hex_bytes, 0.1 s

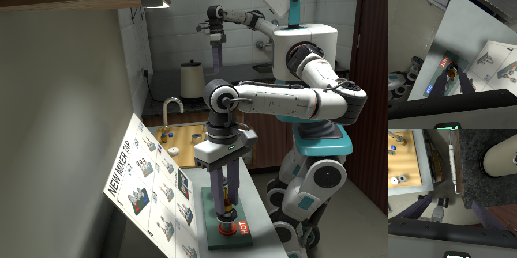R 97 297 1526, 0 100 0, 20 0 98, 128. L 40 432 596, 0 100 0, -76 0 -65, 35. Base. Camera 1367, -3 37 93, 100 9 0

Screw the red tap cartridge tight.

8008008008008008000007F58007FD7FE7FF6A4D68800800800
